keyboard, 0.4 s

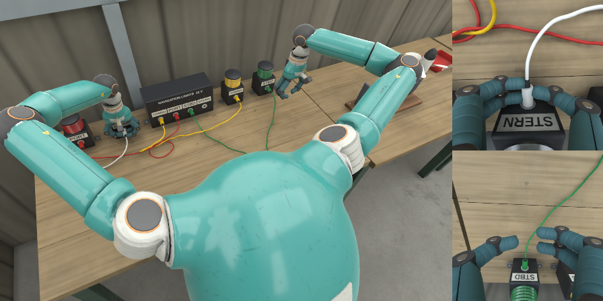R 253 683 813, -1 100 -1, -86 -1 -51, 23, tips 0 -20 129, 12 19 131, -12 19 130. L -351 764 665, -2 100 5, -94 0 -34, 8, tips 0 13 128, 12 -11 129, -12 -12 130. Base. Camera 1614, 2 79 62, 100 -2 0

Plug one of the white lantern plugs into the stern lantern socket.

L> d4 r1 s7 z2 thumb 0 12 5 index 0 -13 4 middle 0 -12 4
